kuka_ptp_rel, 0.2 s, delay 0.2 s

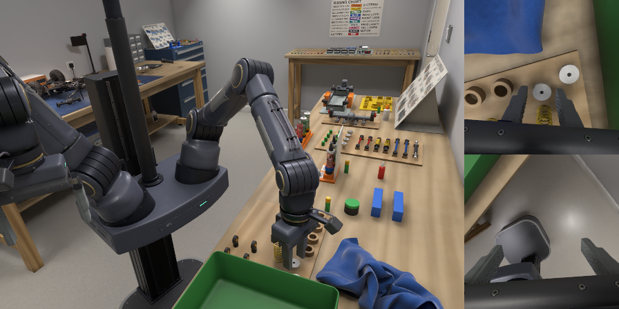R joints -26 -12 -34 100 -26 87 16, 310 -380 254, 0 1 -100, -39 -92 -1, 110. L joints -22 59 -1 67 -20 64 28, 565 11 35, 0 0 -100, -8 -100 0, 39. Torso joints 504. Base. Camera 854 -449 589, -64 62 -45, 72 69 -7

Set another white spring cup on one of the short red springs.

L: PTP_REL {A1 0.03, A2 0.08, A3 -0.02, A4 0.12, A5 -0.02, A6 -0.20, A7 0.03}
